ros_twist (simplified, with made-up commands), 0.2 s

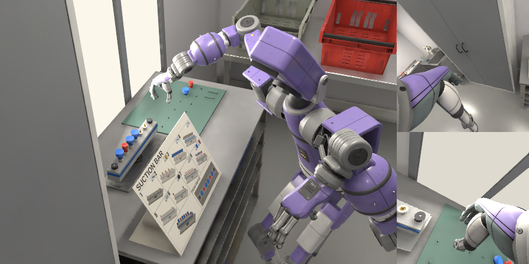R 286 -622 928, 0 0 -100, 50 -87 0, 47, tips 15 16 124, 23 78 125, 6 78 125, -10 40 66. L 434 388 1221, 0 0 -100, -100 0 0, 96, tips 15 12 123, 21 -106 124, 4 -106 125, -13 -107 122. Base. Camera 959 881 2033, -39 -68 -62, -87 50 0

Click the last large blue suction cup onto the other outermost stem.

right_twist: {linear: {x: -0.193, y: -0.147, z: -0.027}, angular: {x: 0.00, y: 0.00, z: -0.19}}
right_gripper: {position: 0.047}
right_thumb: {thumb_x: 0.000, thumb_y: 0.000, thumb_z: 0.000}
right_index: {index_x: 0.000, index_y: 0.000, index_z: 0.000}
right_middle: {middle_x: 0.000, middle_y: 0.000, middle_z: 0.000}
right_ring: {ring_x: 0.000, ring_y: 0.000, ring_z: 0.000}
left_twist: {linear: {x: 0.000, y: 0.000, z: 0.000}, angular: {x: 0.00, y: 0.00, z: 0.00}}
left_gripper: {position: 0.096}
left_thumb: {thumb_x: 0.000, thumb_y: 0.000, thumb_z: 0.000}
left_index: {index_x: 0.000, index_y: 0.000, index_z: 0.000}
left_middle: {middle_x: 0.000, middle_y: 0.000, middle_z: 0.000}
left_ring: {ring_x: 0.000, ring_y: 0.000, ring_z: 0.000}
cmd_vel: {linear: {x: 0.000, y: 0.000}, angular: {z: 0.00}}
